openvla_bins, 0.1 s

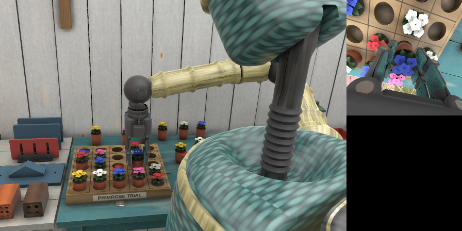R -116 136 1078, -5 93 37, 98 -2 19, 38. Base. Camera 1475, 5 -93 -37

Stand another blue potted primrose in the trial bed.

128 133 130 128 128 128 81 128 128 128
